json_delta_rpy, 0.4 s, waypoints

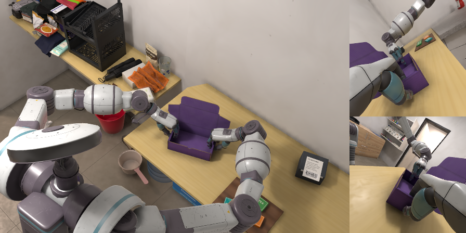R 730 -171 937, -3 26 -96, -25 93 26, 0, tips 21 43 153, 25 69 153, 9 57 76. L 671 30 937, 13 -25 -96, -26 93 -27, 0, tips 22 -43 152, 25 -69 154, 9 -57 76. Base. Camera -294 -599 2486, 53 34 -77, 57 -82 3

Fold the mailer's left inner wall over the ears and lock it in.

{"right": {"position": {"x": -1.2, "y": -0.7, "z": -16.8}, "rotation": {"roll": -0.3, "pitch": 0.6, "yaw": 0.2}, "thumb": {"thumb_x": 1.1, "thumb_y": 8.7, "thumb_z": -2.4}, "index": {"index_x": 0.9, "index_y": -5.0, "index_z": -1.2}, "middle": {"middle_x": -0.1, "middle_y": -1.6, "middle_z": 1.8}}, "left": {"position": {"x": 1.4, "y": -1.2, "z": 3.2}, "rotation": {"roll": 0.4, "pitch": 1.4, "yaw": -0.1}, "grip": 0.02, "thumb": {"thumb_x": 0.0, "thumb_y": 1.0, "thumb_z": 0.0}, "index": {"index_x": 0.0, "index_y": -1.0, "index_z": 0.0}, "middle": {"middle_x": 0.0, "middle_y": 0.1, "middle_z": 0.8}}}
